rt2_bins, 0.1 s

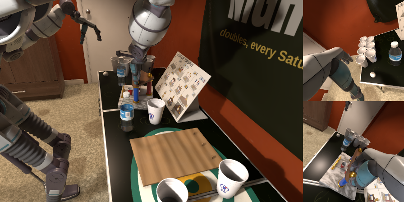R 539 95 178, 0 2 -100, 25 97 2, 23, tips 21 36 154, 34 80 155, 9 81 155. L 314 582 284, 2 2 -100, -87 -50 -3, 119, tips 21 14 152, 30 -130 154, 6 -130 154. Base. Camera 333 -846 624, 26 81 -52, 96 -28 5

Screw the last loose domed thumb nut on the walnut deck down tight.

0 128 128 128 128 128 105 245 128 127 128 128 127 128 128 127 128 128 128 128 128 128 128 0 128 128 128 128 128 128 128 128 128 128 128 128
